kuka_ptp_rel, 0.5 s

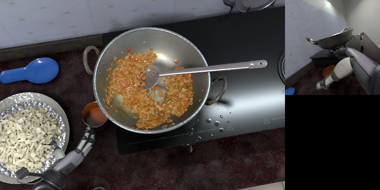R joints 116 3 6 91 83 87 43, 543 -336 164, 66 -69 -30, -67 -72 21, 81, tips 12 -16 100, 18 95 101, 3 95 102, -11 96 99. Torso joints 762. Camera 255 -291 1000, 21 -29 -93, -82 -58 -1

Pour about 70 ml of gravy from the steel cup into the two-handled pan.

PTP_REL {A1 -5.52, A2 3.55, A3 4.03, A4 -12.49, A5 8.61, A6 1.22, A7 -1.63}
